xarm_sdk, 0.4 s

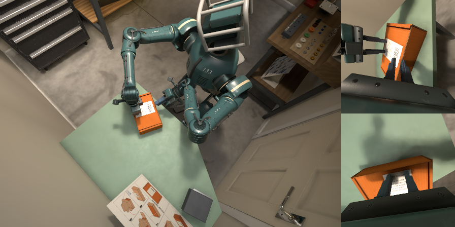R 500 -27 86, 0 0 -100, -22 -98 0, 34. L 372 5 96, 80 -19 -56, -55 12 -83, 14. Base. Camera 579 326 981, -25 -24 -94, -83 55 8
right.set_servo_cartesian([500.2, -27.1, 86.0, 179.9, -0.3, -12.4])
right.set_gripper_position(262)
left.set_servo_cartesian([371.6, 5.1, 95.8, -124.3, -0.6, -102.9])
left.set_gripper_position(108)
base.move(0.0, 0.0, 0.0)

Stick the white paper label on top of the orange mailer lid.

right.set_servo_cartesian([499.4, -26.6, 82.2, 180.0, 0.0, -12.3])
right.set_gripper_position(263)
left.set_servo_cartesian([362.1, 7.1, 54.2, -124.4, -0.5, -102.8])
base.move(0.1, 0.1, 0.0)
